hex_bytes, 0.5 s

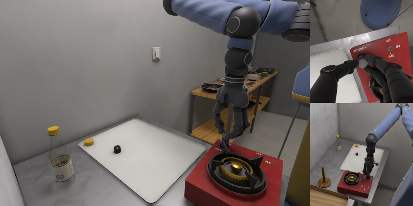R 260 301 530, 0 100 1, 50 1 -86, 14, tips 0 -18 176, 15 19 178, -15 18 178. Base. Camera 446, 0 33 94, 100 1 0

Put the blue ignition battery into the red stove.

7F87F995A800800800FFA800800800800800800800800800800800800
